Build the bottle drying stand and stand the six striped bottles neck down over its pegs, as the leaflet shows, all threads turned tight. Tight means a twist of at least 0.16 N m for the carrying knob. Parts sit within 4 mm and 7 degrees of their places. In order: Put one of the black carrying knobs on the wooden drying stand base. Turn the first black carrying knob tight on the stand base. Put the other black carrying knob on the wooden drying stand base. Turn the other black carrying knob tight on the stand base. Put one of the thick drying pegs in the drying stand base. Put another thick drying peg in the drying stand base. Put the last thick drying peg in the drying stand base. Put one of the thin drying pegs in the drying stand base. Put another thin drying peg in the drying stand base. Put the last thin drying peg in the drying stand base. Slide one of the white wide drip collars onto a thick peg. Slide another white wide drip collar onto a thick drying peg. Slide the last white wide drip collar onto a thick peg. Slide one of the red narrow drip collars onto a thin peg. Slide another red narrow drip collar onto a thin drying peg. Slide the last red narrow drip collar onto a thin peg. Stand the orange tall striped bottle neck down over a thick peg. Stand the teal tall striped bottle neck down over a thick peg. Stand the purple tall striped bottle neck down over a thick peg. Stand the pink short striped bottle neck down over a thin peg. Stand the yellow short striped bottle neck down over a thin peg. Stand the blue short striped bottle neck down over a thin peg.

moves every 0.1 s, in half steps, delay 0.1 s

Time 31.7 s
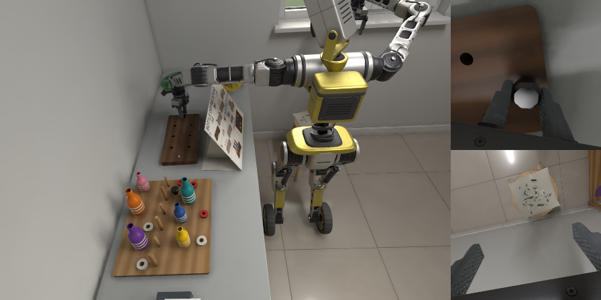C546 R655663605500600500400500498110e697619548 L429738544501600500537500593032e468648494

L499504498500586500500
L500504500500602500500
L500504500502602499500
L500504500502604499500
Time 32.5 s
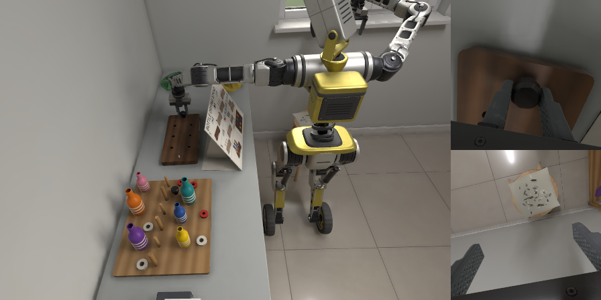C546 R655663605500600500400500498110e697619548 L429738543500600499599500483032e468648494

L504502502502602499500
L504502502500604497500
L503502500500604497500
L503502500500602497500
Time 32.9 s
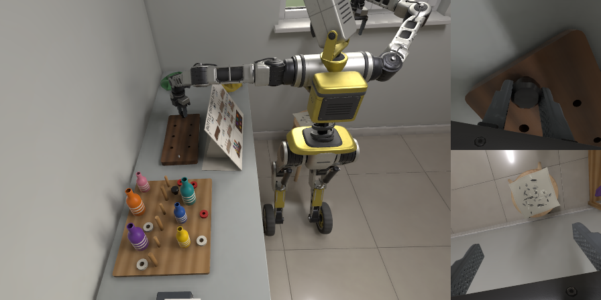C546 R655663605500600500400500498110e697619548 L429738544500600499559500419032e468648494

L504502499500602497500
L504502499500602497500
L504502499500602497500
L503502497500602497500
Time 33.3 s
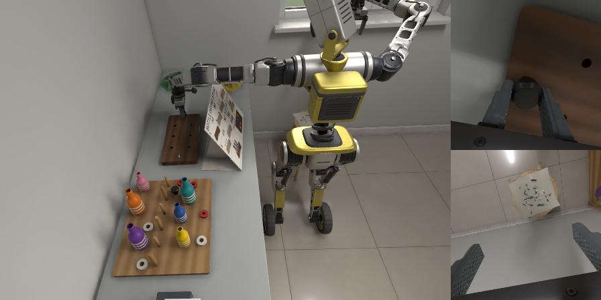C546 R655663606500600500400500498110e697619548 L429738544500600500487500401032e468649495

L503502497500596497513
L503502497500560497500
L502500499502522499500
hold
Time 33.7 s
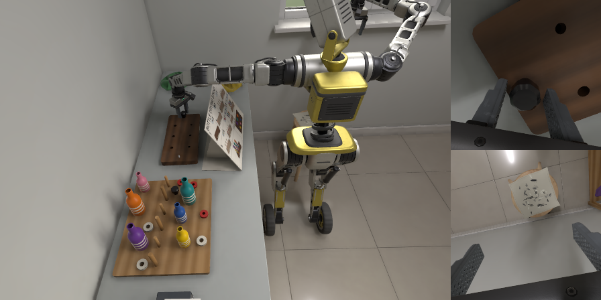C546 R655663605500600500400500498110e697619548 L429739544501600500437500423045e468649494

L500500500500492500500
L500500500500454500500
L500500500500414500500
L500500500497396500500
